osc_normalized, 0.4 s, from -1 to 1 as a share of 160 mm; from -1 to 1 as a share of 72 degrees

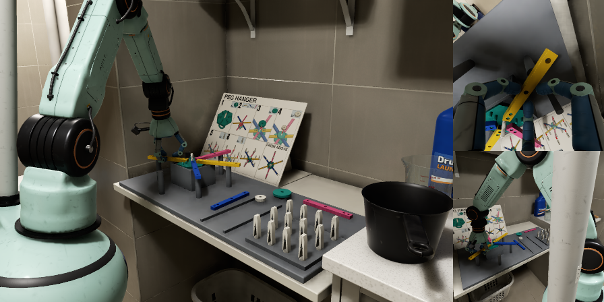R 403 274 94, 13 7 -99, 88 45 15, 28, tips 0 -22 133, 19 11 133, -20 11 133. Base. Camera -288 -783 479, 65 71 -28, 73 -68 -2

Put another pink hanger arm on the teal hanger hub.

[0.002, -0.014, 0.111, 0.000, 0.000, 0.000, 0.60, 0.000, 0.000, 0.000, 0.000, 0.000, 0.000, 0.000, 0.000, 0.000, 0.000, 0.000, 0.000]
